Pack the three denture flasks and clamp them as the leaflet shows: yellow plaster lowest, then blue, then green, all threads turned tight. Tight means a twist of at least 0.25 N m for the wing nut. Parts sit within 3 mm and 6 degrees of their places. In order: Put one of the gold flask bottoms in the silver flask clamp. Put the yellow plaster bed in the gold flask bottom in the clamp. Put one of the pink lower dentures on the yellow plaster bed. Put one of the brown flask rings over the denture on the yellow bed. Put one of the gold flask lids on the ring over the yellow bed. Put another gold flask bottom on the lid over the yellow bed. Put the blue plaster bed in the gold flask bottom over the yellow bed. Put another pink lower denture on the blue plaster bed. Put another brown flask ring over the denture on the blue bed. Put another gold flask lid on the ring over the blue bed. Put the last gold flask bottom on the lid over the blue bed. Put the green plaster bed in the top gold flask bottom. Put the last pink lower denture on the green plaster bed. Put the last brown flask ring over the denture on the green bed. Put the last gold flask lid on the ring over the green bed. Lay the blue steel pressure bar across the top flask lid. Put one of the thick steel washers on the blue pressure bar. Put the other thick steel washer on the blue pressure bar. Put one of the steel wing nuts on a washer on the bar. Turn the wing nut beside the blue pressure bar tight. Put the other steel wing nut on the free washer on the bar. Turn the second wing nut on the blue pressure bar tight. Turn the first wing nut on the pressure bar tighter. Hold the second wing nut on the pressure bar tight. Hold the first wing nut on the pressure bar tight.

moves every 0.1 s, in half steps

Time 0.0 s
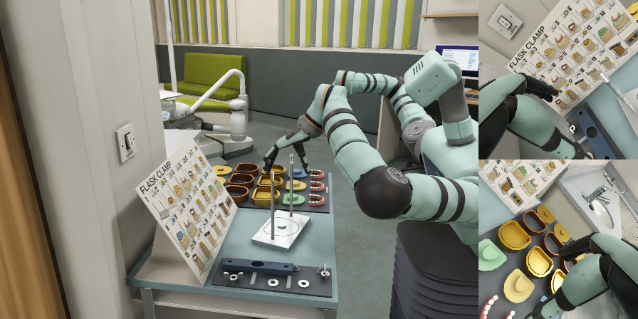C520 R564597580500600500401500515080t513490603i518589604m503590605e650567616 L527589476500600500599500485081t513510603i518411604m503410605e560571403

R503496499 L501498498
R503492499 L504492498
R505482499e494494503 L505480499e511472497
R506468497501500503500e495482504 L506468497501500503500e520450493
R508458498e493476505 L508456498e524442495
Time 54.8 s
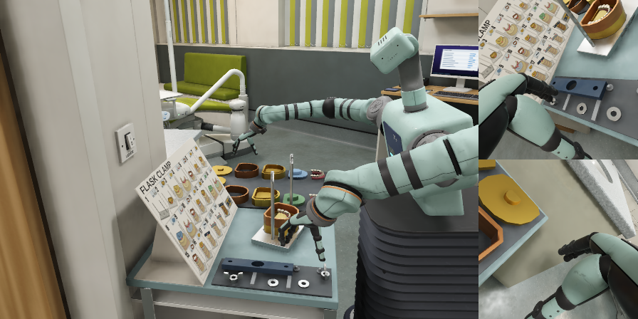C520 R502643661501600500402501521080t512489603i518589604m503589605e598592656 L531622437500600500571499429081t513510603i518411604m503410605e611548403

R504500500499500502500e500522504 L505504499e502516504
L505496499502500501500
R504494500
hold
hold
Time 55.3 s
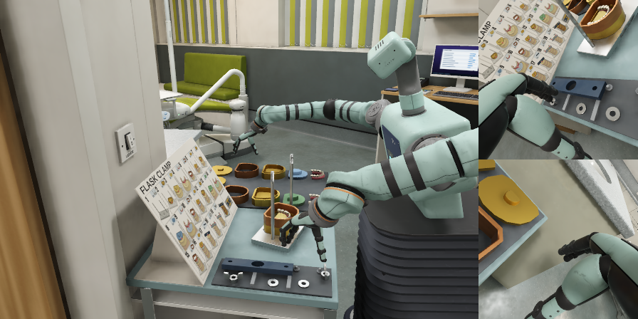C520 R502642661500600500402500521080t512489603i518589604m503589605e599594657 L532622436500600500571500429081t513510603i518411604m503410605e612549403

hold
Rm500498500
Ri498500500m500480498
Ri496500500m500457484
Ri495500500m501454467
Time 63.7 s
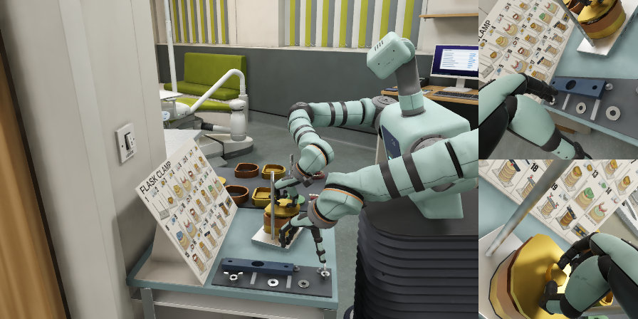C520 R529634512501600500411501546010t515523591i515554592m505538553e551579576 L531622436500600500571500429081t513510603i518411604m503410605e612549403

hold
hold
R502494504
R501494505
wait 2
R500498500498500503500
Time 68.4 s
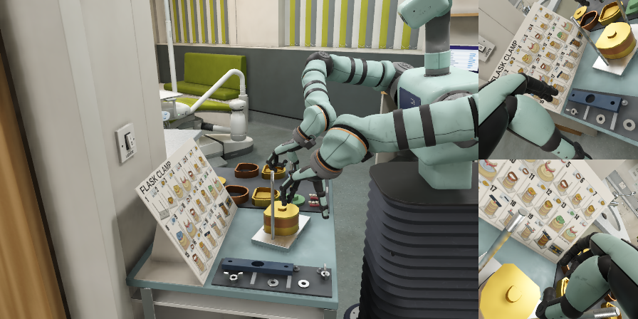C520 R528606512498600499411499545022t514515590i514563592m505537562e565536571 L532594436499600500571500429081t513510603i518411604m503410605e615533398

R501482503e510474490 L501480503e495496493
Re505490491 L500494500
R502498501 L502498501
R502496501500500500500
L501492503500500500500
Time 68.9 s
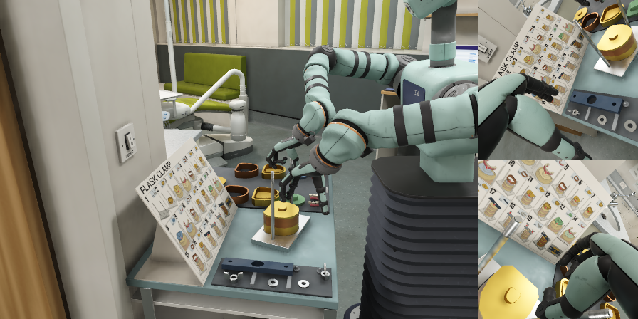C520 R528605512498600499411499545022t514515590i514563592m505537562e566532570 L531592436500600500571500429081t513510603i518411604m503410605e614532397

hold
Rt500500501i500501501
R503496502t500494507i499510504m500502508
Rt500481511i500527505m498517526 L503496502
Rt500467507i502536501m498549534
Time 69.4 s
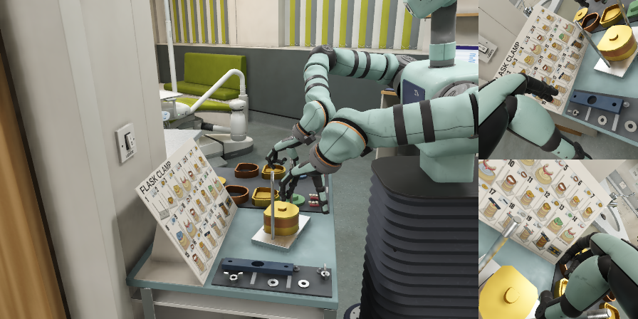C520 R528605512498600499411499545034t514509597i513574596m505539572e566532570 L531592436500600500571500429081t513510603i518411604m503410605e614532397

Rt499462495i504533495m498569520
Rt499470488i505520493m500555504
Rt498484489i503512494m501530494
Rt500495494m501512494
Rt500498497m500506497
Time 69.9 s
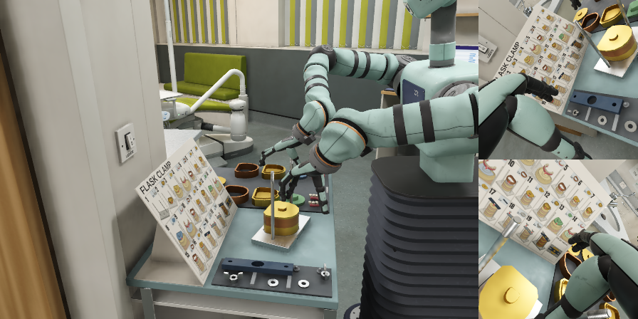C520 R528605512498600499411499545080t512470590i518609590m503607592e566532570 L531592436500600500571500429081t513510603i518411604m503410605e614532397

R501490505t501504504i500496504m500497504
R504472514t500504504m500497504
R505456531m500496504
R507444557500496500500t500503502i500495504m500495504
R509446581501494498500i500495504
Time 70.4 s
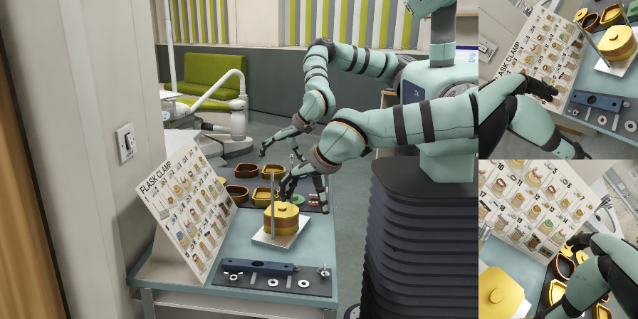C520 R529597519498600499410499544080t513473593i517605594m503605596e567525578 L531592436500600501571500429081t513510603i518411604m503410605e614532397

R510460598501494498500t500502501
R510480607501494498500t500502502
R507506608501492498500t500503502
R505528604501492498500i500499500
R505542600501494498500i500497501m500498500e514538591
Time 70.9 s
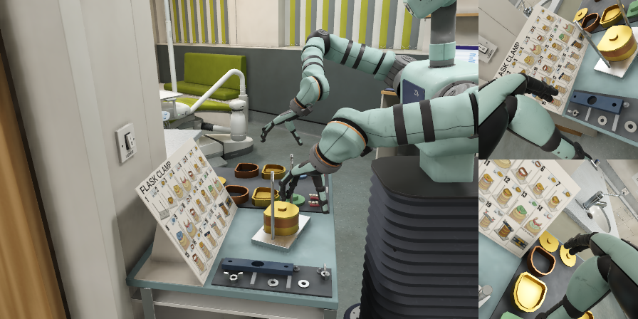C520 R530595547499600498407499537080t513477596i517601597m503602598e571522606 L531592436500600500571500429081t513510603i518411604m503410605e614532397

R506550598503494499500t500498499i501500500m500499500e520546590 Le498506499
R506552598503492499500t500500501i500501500e528542588
R506550598501492498500m500501500
R508546599500494500500t500501501
R508546599500494500500
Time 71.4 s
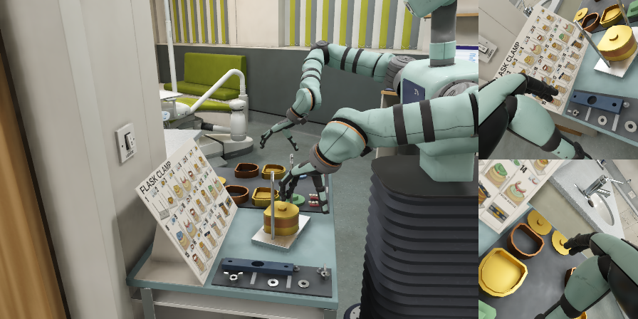C520 R531609574500600499405500531080t513478597i518601597m503601598e580533630 L531592436500600500571500429081t513510603i518411604m503410605e614532396

R505544600500492500500
R502544600500492500500
R502544600500494500500
R503546599502494501500
R505550595502492501500e543516534
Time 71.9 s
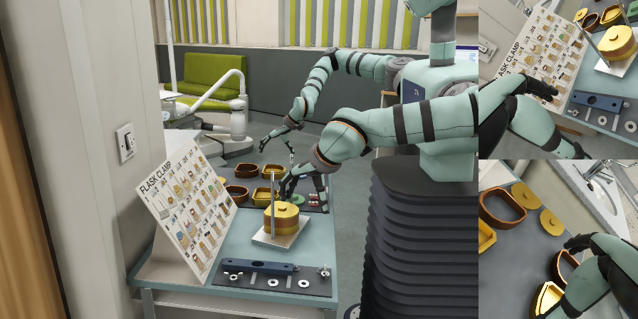C520 R532622601500600500403500524080t513478597i517601597m503601598e595541647 L531592436500600500571500429081t513510603i518411604m503410605e614532396

R505552593500494500500
R503552587
R504550574
R504544549500500500500
R504530525
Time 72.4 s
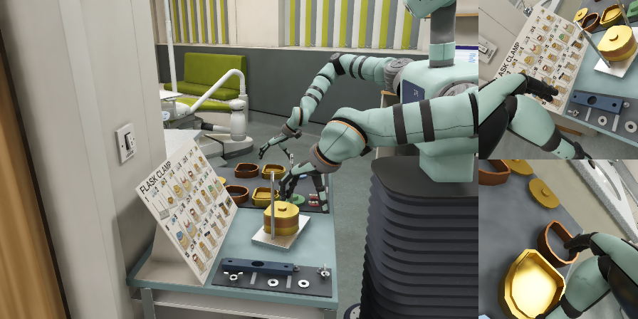C520 R532637622501600500402501521080t513478597i517601597m503601598e602546652 L531592437500600500571500429081t513510603i518411604m503410605e614532397

R504512509 L503498499
hold
hold
hold
R500498500
hold
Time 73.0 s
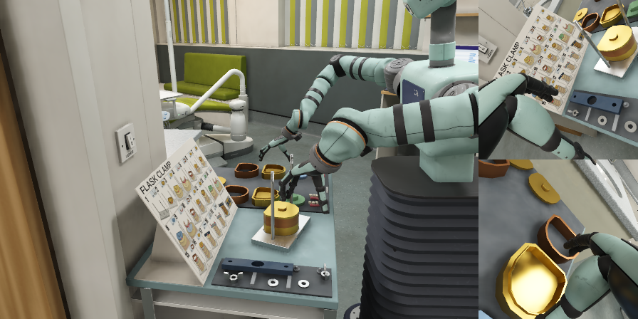C520 R533639623500600500402500521080t513478597i517601597m503601598e602548652 L531592436500600500571500429081t513510603i518411604m503410605e614532397

R500508500
R500520500502498501500
R500528500
R500536500
R500532500499500502500e486522492
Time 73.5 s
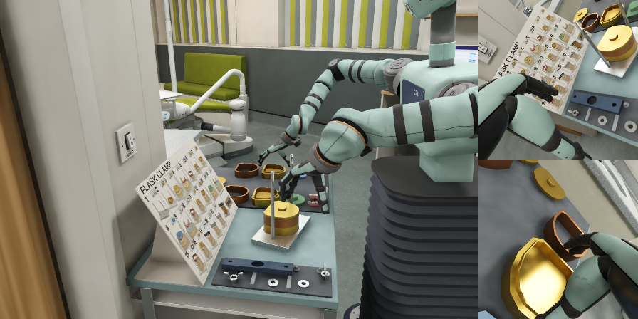C520 R532646623500600501402500520080t513478597i517601597m503601598e600553651 L531592436500600500571500429081t513510603i518411604m503410605e614532397

R502524501
R502512501
hold
hold
Rt500501500i500497502m500498501
Rt500506503i500493504m500495503
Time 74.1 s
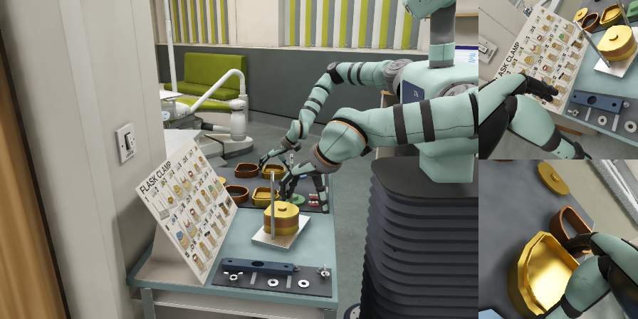C520 R532650623500600500402500520080t513478597i517600598m503601598e599555650 L532592436500600500571500429081t513510603i518411604m503410605e614532397

Rt500505503
Ri500494504m500495503
Rt500502501i500499500m500495503
Rm500495503
Rt500502501i500499500m500498502
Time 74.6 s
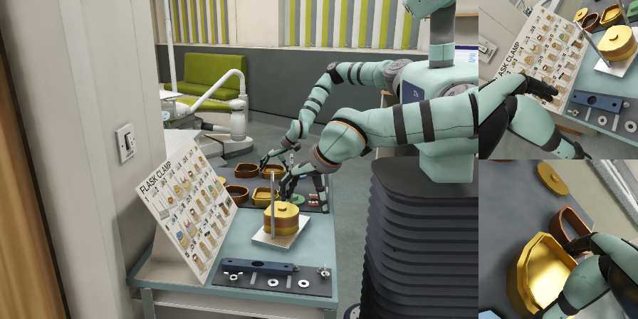C520 R532649623499600500402499520080t513484600i517596601m504594603e599555650 L531592436500600500571500429081t513510603i518411604m503410605e614532397

Rt500503501m500501499
Rt500503502
Rt500505503
hold
Ri500494502m500499500
R504500500t500508502i500488505m500497501
hold
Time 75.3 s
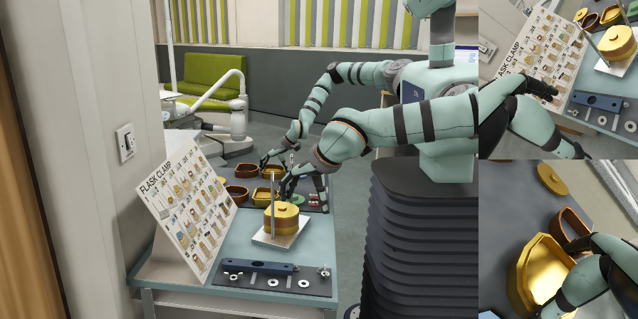C520 R532649623499600500402499520080t513487602i517595602m504594602e599555650 L531592436500600500571500429081t513510603i518411604m503410605e614532397

hold
hold
R504496500t500508502i500489504
R504490500t500510502i500488504m500498500
R504474500t500511503i500488504
R503458495t500512504m500497501
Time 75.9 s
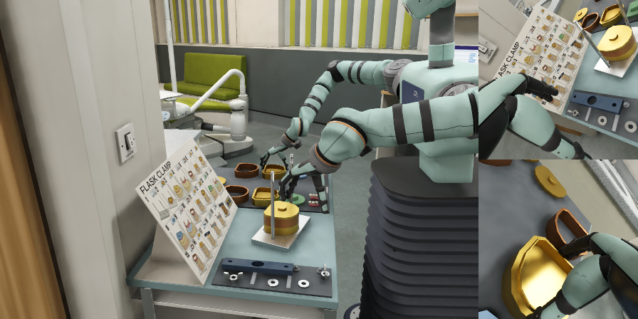C520 R532646623499600500402499520080t513493604i517587605m504592603e600553651 L531592436500600500571500429081t513510603i518411604m503410605e614532397

R496450475t500510503i500492503
R489446455500502500500t500507501i500495501m500498501
R482450432500506500500t500509501i500492501m500494502
R481462429t500500499i500499499m500498502e460488473
R491482460t500499499i500501499m500498502e472492480
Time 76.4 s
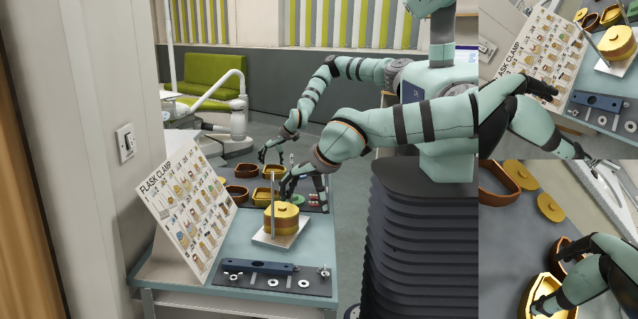C520 R528634609499600500403499523068t513503606i517578606m504588605e595547648 L531592436500600500571500429081t513510603i518411604m503410605e614532397

R499494490500502500500i500501499m500495501
R503498502t500501499i500498499m500496500
Rt500503500i500497500m500496500
R502498501t500504500i500496500m500496500
Rt500504500i500495500m500496500
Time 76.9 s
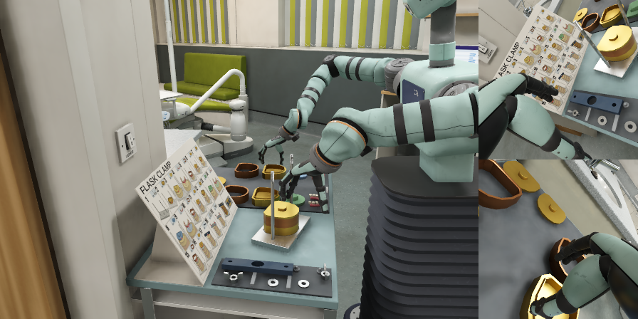C520 R528634609499600500403499524062t513504605i517576606m504582606e594547647 L532592436500600500571500429081t513510603i518411604m503410605e614532397

Rm500496500
Rt500503500i500496500m500496500
Rt500504500i500495500m500496500
Rm500496500
Rt500503500i500495500m500496500
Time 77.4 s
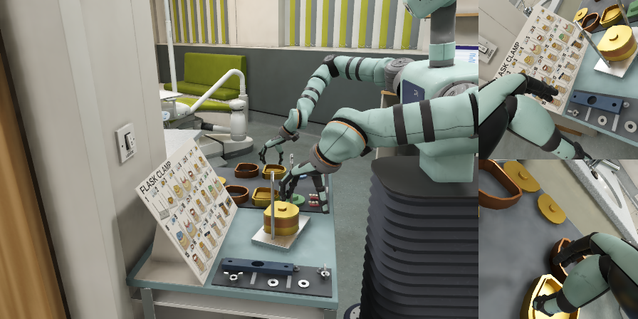C520 R528634609499600500403499524051t513509605i517569605m504576606e594547647 L531592436500600500571500429081t513510603i518411604m503410605e614532397

Rt500503500i500495500m500495500
Rt500504500i500495500m500495500
Ri500495500m500495500
Rt500504500i500495500m500495500
Rt500503500i500495500m500495500
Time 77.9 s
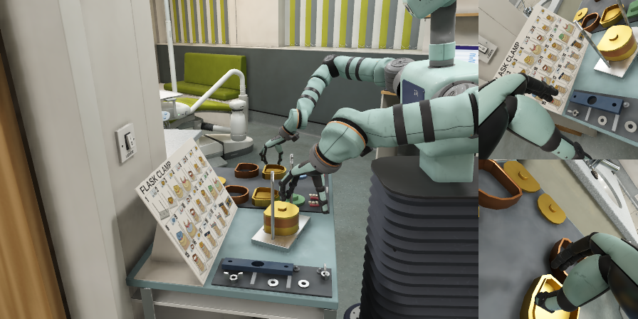C520 R528634609499600500403499524039t513513605i517561605m504569606e594547647 L531592436500600500571500429081t513510603i518411604m503410605e614532397

Rt500504500i500494500m500494500
Rt500504500i500494500m500494500
Rt500504500i500494500m500494500
Rt500505500i500494500m500494500
Rt500505500i500494500m500494500
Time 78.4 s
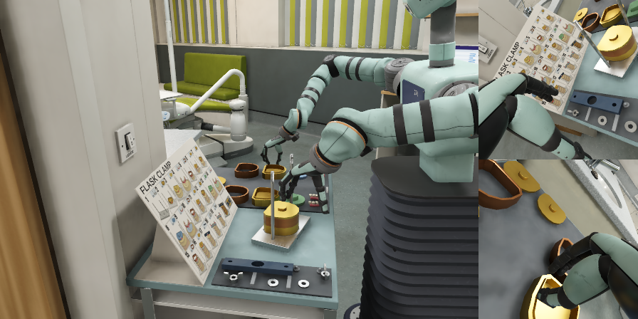C520 R528634609499600500403499524024t513519605i517552606m504560606e594547647 L531592436500600500571500429081t513510603i518411604m503410605e614532397

Rt500505500i500494500m500494500
Rt500505500i500494500m500494500
Rt500505500i500494500m500494500
Rt500506500i500494500m500494500
Rt500506499m500494499
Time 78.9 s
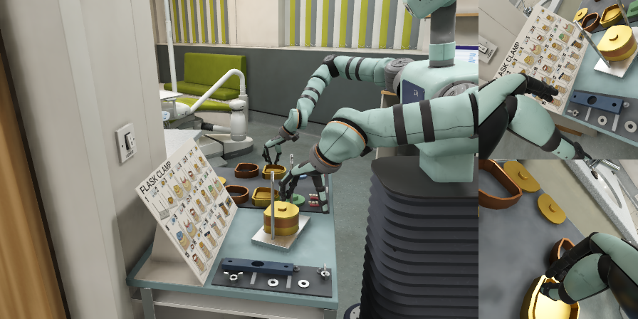C520 R528634609499600500403499524008t513527605i517544606m504551606e594547647 L531592436500600500571500429081t513510603i518411604m503410605e614532397

Rt500506499i500497499m500494499
Rt500505500m500494500
R502490504t500496500i500511500m500505500
R506478510t500489500i500516501m500512500
R512474523500498500500t500484500i500517500m500514499
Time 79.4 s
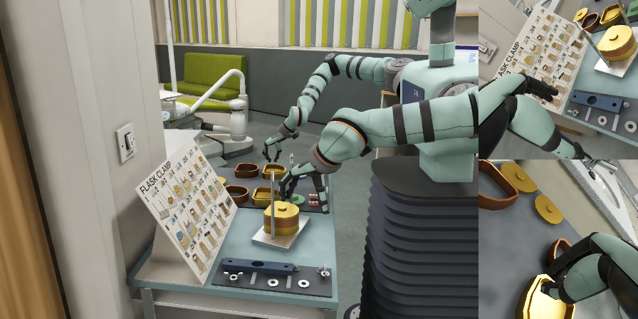C520 R529632610499600500403499523016t513525604i517553606m504554605e595546648 L531592436500600500571500429081t513510603i518411604m503410605e614532397

R517482542500496500500t500482500i500520500m500515500
R520500553500496500500t500481500i500520499m500519500
R520526553498494499500t500481500i500521500m500521500
R514540545t500483500i500519499m500521500
R507538527500498500500t500482497i500518497m500520498
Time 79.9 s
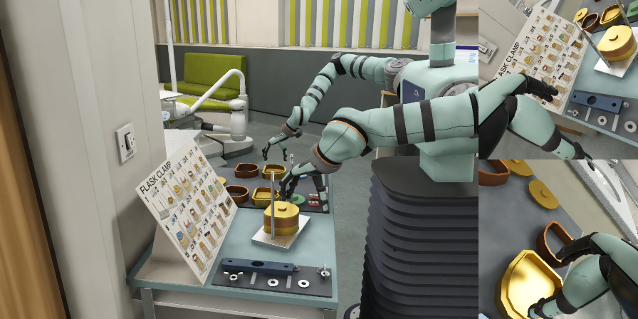C520 R533637623500600500402500520073t513497605i517583605m504582605e603546652 L532592436500600500571500429081t513510603i518411604m503410605e614532397

R504528509t500484495i500517494m500518495
R503512502t498484493i500515493m500515494
Rt497488494i500510494m500510495
hold
Rt501497498
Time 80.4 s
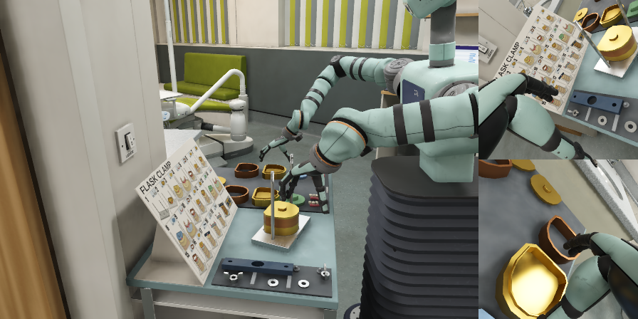C520 R533640623500600500402500519080t511478597i518600597m504601599e603548652 L532592436500600500571500429081t513510603i518411604m503410605e614532397

hold
hold
R501498498
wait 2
R502510501
R502522501
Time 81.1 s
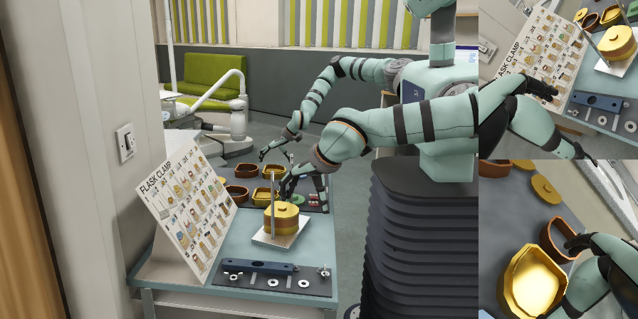C520 R533641623500600500402500519080t512478597i518601597m504601599e602549652 L532592436500600500571500429081t513510603i518411604m503410605e614532397

R502530501e486518492
R502534501500500500500
R503528499
R502518501
R502508501
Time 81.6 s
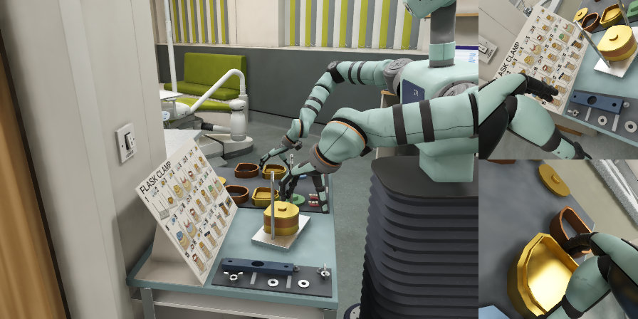C520 R533649623500600500402500519080t512478597i518601597m504601599e600554651 L531592436500600500571500429081t513510603i518411604m503410605e614532397

hold
hold
Rt500502501i500498502m500497502
Rt500505503i500496503m500495503
Ri500495503m500495503
Ri500494504m500495503
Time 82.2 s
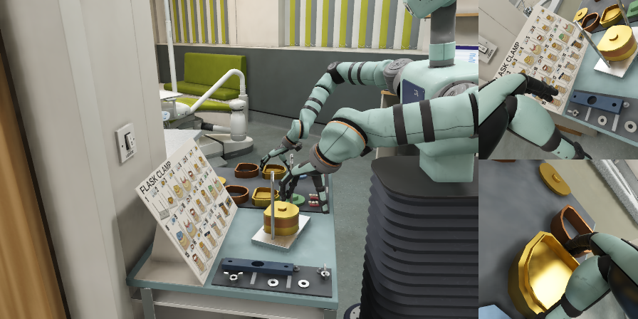C520 R533650623500600500402500519080t512482599i517598599m504597601e600555651 L531592436500600500571500429081t513510603i518411604m503410605e614532397

Ri500497502m500495503
Rt500501501i500499500m500500499
Rt500502501m500501499
R504500500t500503502
Rt500506503
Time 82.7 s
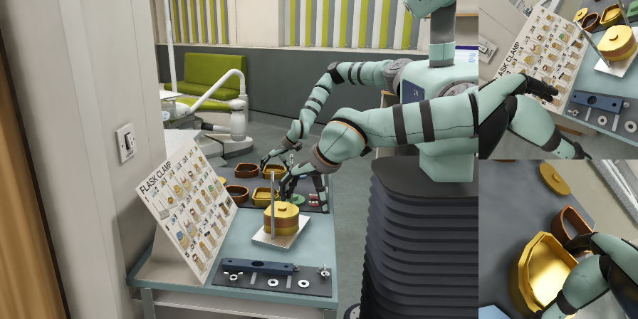C520 R533650623500600500402500519080t512484601i518597600m504597601e600555651 L531592436500600500571500429081t513510603i518411604m503410605e614532397

Rt500506503i500499500
Rt500507502i501500500
Rt501502501i500499500m500499500
Rt501513503i500491503m500494501
Rt501527504i499483505m500489502
Rt501537503i499478506m500486503
hold
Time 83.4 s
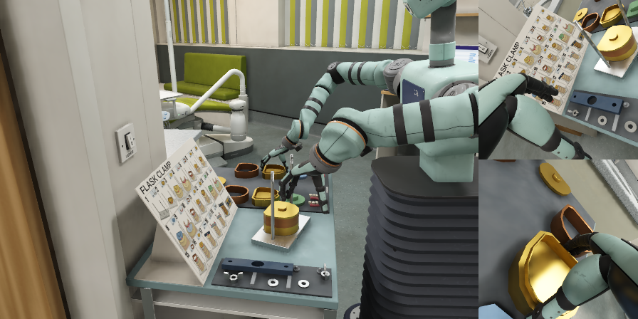C520 R533650623500600500402500519080t513492604i518596600m504596602e600555651 L532592436500600500571500429081t513510603i518411604m503410605e614532397

hold
R502494501i499478505
R502488501t501534502m500486502
R500472500
R500456496
R496446475
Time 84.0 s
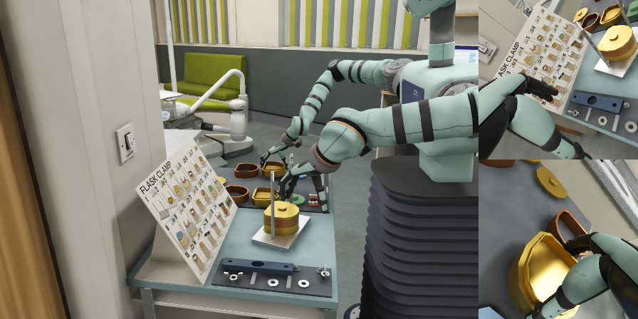C520 R533645623500600500402500519080t513492604i517596600m503596602e601551652 L531592437500600500571500429081t513510603i518411604m503410605e614532397

R490440453500502500500
R484446428500506500500e465478477
R477454411500508500500e450486467
R474460404500508500500e443496458
R475464403500506500500t499533502e439498449
